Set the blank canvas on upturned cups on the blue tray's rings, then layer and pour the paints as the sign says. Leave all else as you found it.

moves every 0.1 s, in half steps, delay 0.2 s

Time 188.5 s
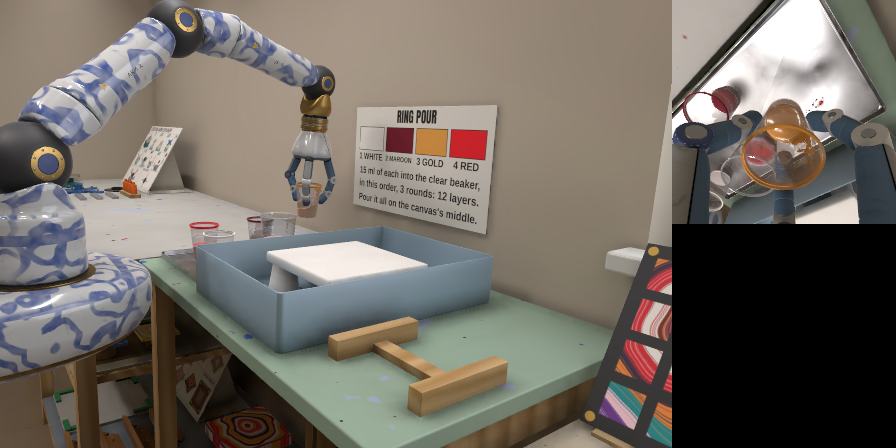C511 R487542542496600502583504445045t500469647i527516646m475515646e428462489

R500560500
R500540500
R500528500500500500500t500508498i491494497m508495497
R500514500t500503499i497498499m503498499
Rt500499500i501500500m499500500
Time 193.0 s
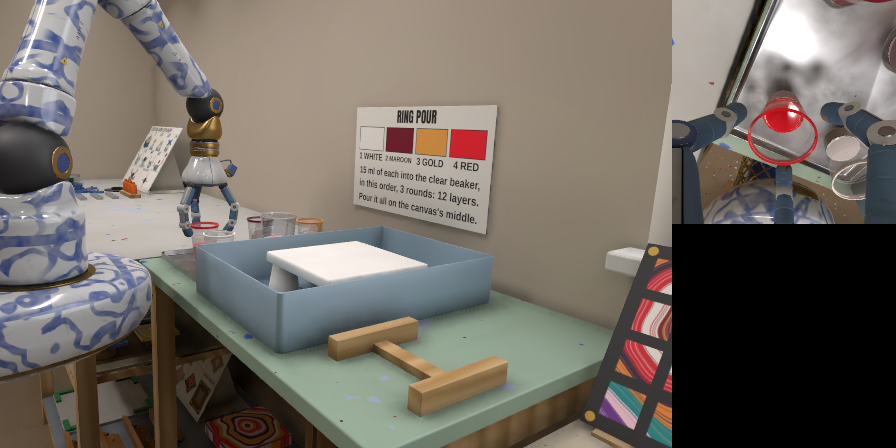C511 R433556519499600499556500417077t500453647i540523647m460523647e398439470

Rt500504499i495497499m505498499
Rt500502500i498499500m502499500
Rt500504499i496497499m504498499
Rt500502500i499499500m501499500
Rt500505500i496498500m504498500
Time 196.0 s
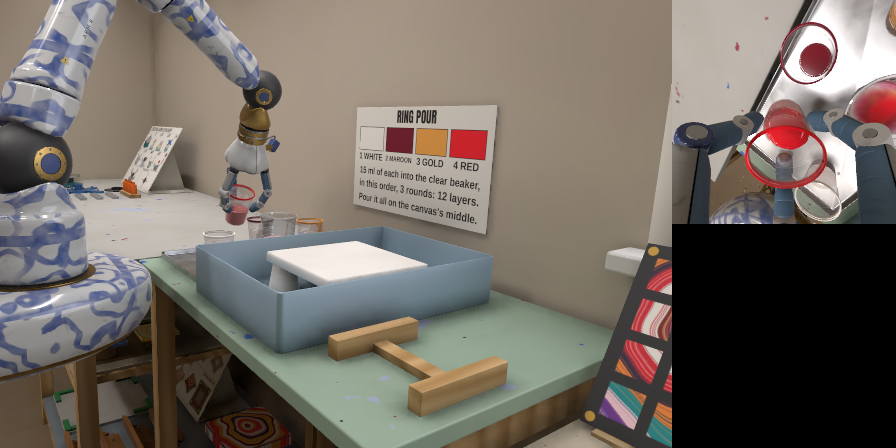C511 R451542526475590535550543425046t500471646i527516646m473516646e412440465

R545488511532500521500
R536490506532500521500
R524494502532500521500
R514498499532500521500
R508500496532500521500
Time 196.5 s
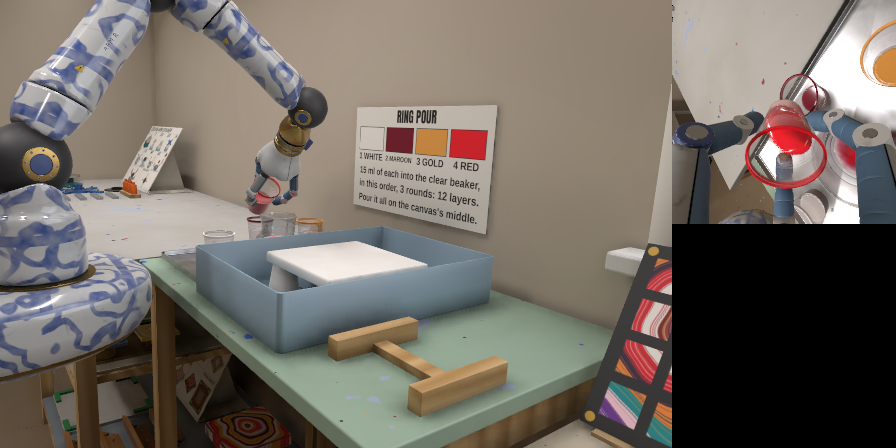C511 R463538530459570558540571442046t500471646i527516646m473516646e427447468

R505502497530500520500
R504502495529502518500
R504502495525502517500
R504500495518500512500
R503500497512500507500
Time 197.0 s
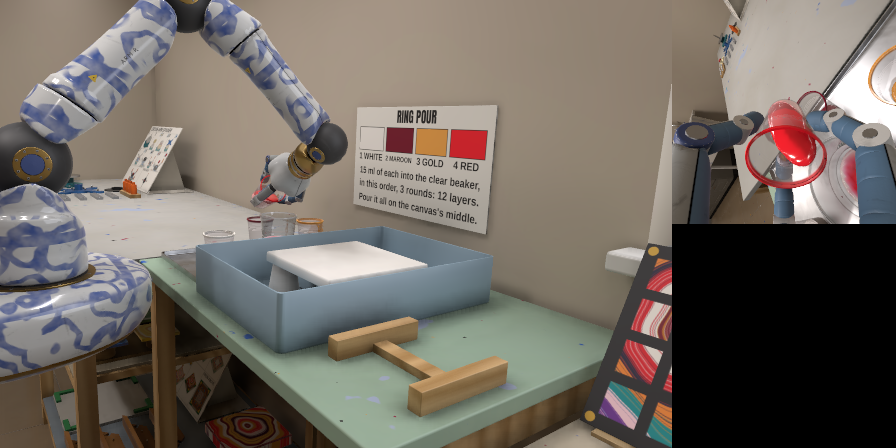C511 R465538530449544574525590464046t500471646i527516646m473516646e440455467

hold
hold
hold
hold
hold
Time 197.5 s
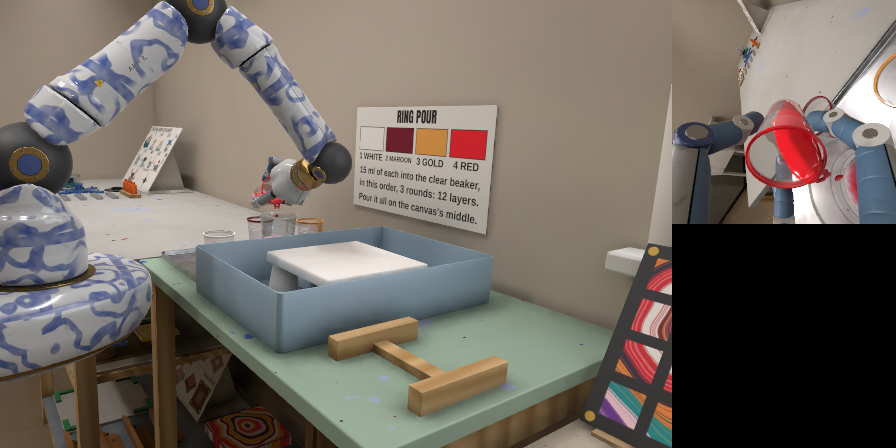C511 R465537529447533578519594473046t500471646i527516646m473516646e444458466

hold
hold
R503500497512500510500
R504500495523500516500
R505502494518500512500
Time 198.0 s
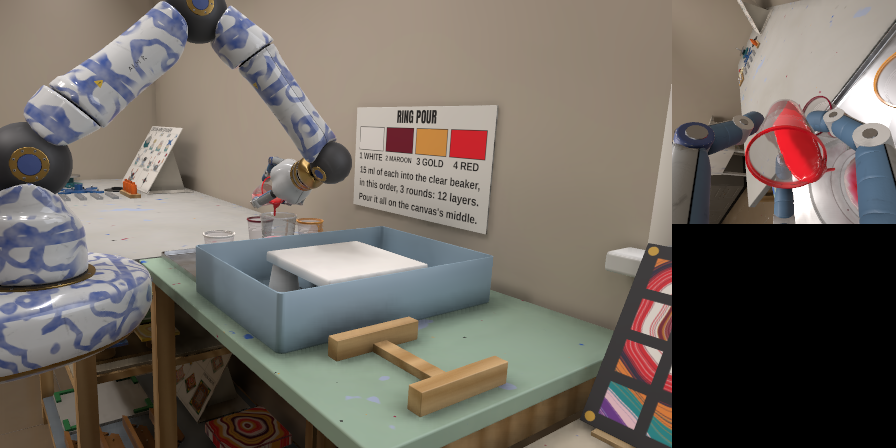C511 R465537529447533578519594473046t500471646i527516646m473516646e444458466

hold
hold
hold
hold
R499500502498500499500
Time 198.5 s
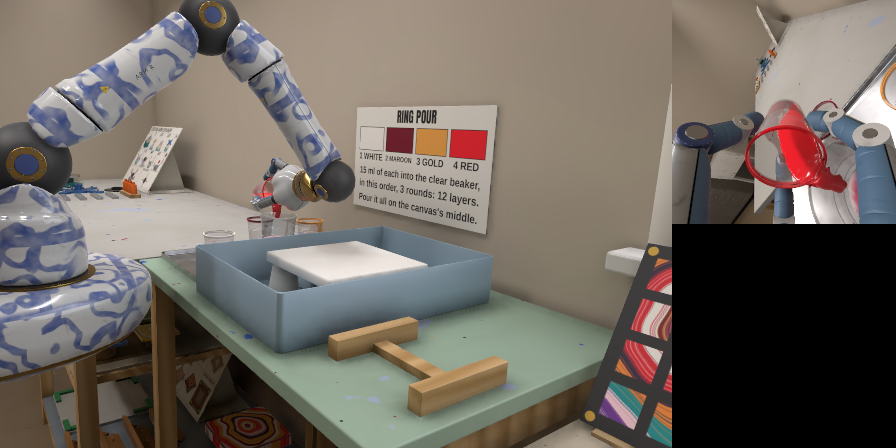C511 R466537529445520581512598483046t500471646i527516646m473516646e449462466

R497500503488500493500
R496498505477500487500
R496496505479500485500
R497498503484500487500
R497500503483500489500
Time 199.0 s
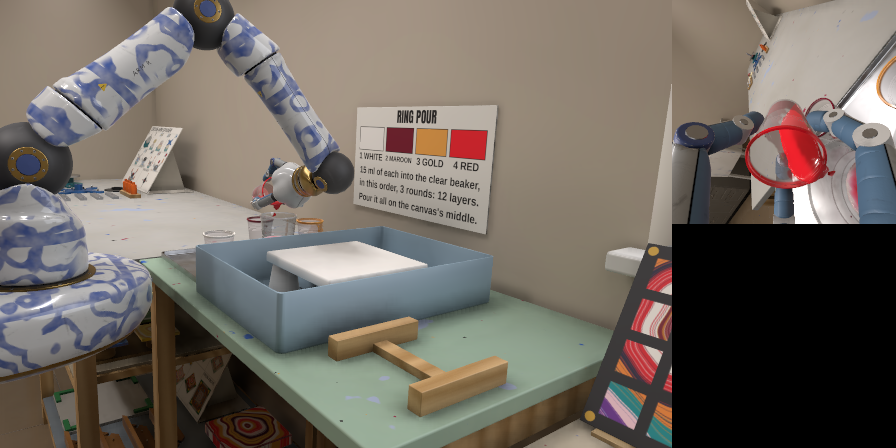C511 R465538529446529579516596476046t500471646i527516646m473516646e446459466

R495498503477500484500
R493498505472500480500
R489500504468500479500
R476504498466500478500
R464506491466500478500
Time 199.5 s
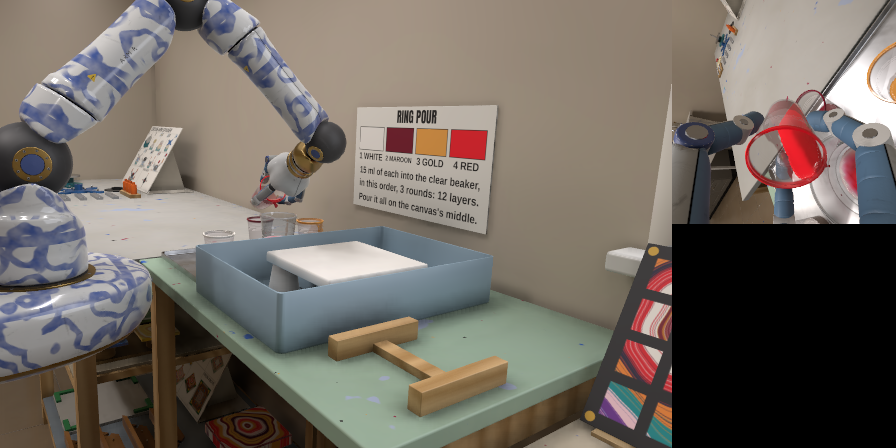C511 R465538530452551571529586458046t500471646i527516646m473516646e437452467

R456508488466500478500
R455510489468500479500
R453512488468498476500
R452512487466498478500
R450512488466500478500
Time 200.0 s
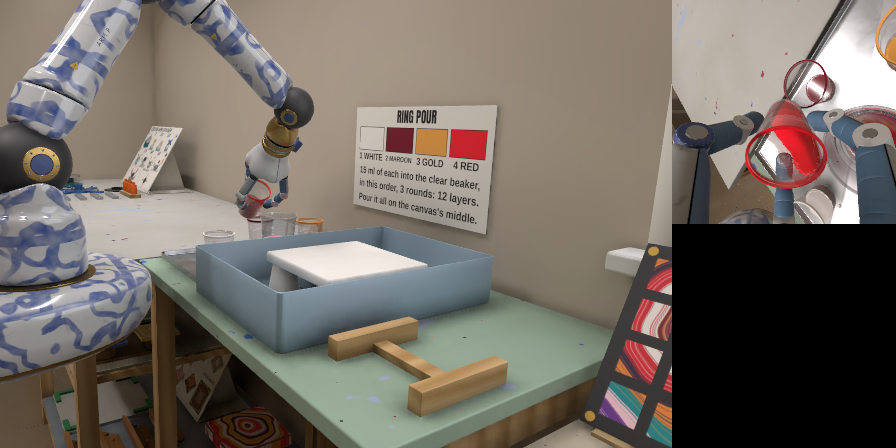C511 R456541527464577553543564436046t500471646i527517646m473516646e420443466

R452514487466500478500
R452514487466500478500
R452512487466500478500
R453512488466500478500
R454516486468500479500
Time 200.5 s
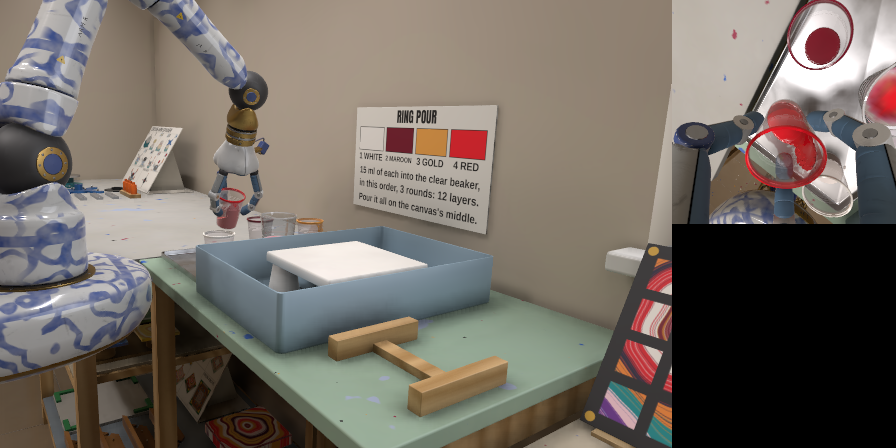C511 R444545523482595527553533422046t500471646i527516646m473516646e406438462

R460528489471500482500
R469540490477500484500e475510537
R483550496486500491500
R494552498
R501542498
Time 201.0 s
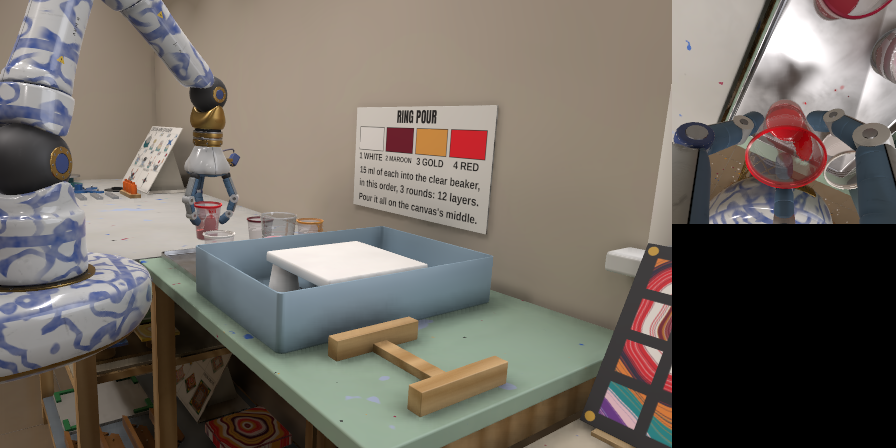C511 R434551520499600502557502418046t500471646i527516646m473516646e398438466

R500528500t500507498i492494497m508495498
R500514500t500502499i497498499m503498499
R500506500t500499500i501500500m499500500
Rt500499500i501501500m499501500
Rt500498500i501501500m498501500
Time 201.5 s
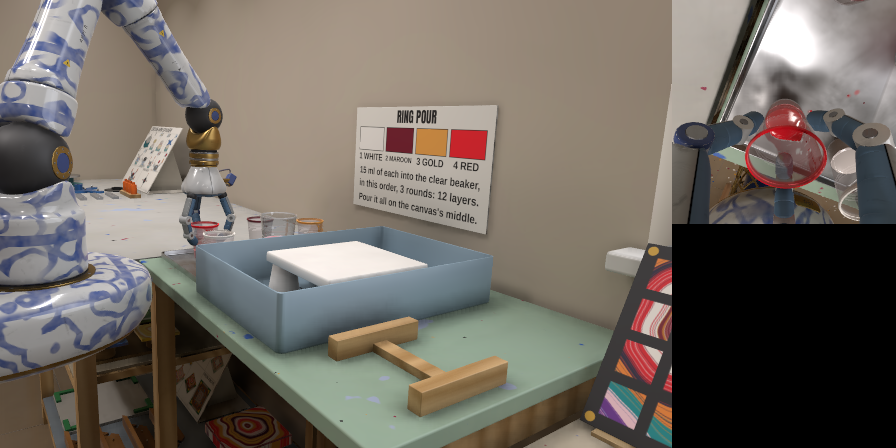C511 R433560520500600500557500418046t500470646i527517646m473516646e399441473

Rt500498500i502501500m498501500
Rt500493500i505503500m495503500
Rt500488500i509505500m491506500
Rt500487500i510505500m490506500
hold
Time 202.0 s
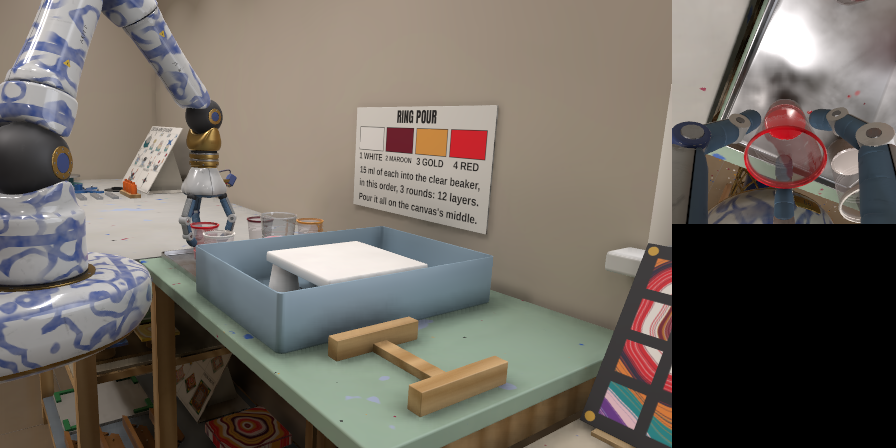C511 R433561520500600500557500418054t500466646i531518647m469518646e399441473

hold
hold
hold
hold
R500488500
